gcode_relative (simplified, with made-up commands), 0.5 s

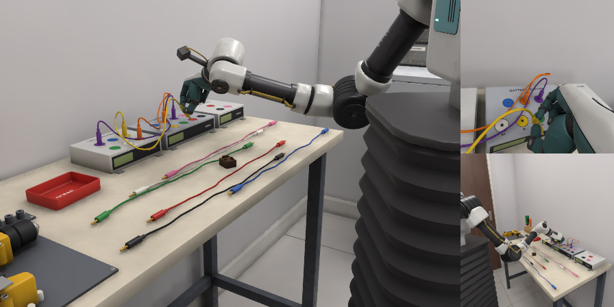R 540 -482 88, 38 -2 -92, 36 -92 17, 2, tips 18 34 107, 18 56 109, 6 45 63, -10 43 56, -22 42 51. Base. Camera 364 706 390, 4 -94 -33, -100 -4 -1

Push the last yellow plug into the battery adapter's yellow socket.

G91 G1 X26.1 Y-7.6 Z5.2 A10.7 B-16.0 C-9.5 S0.1
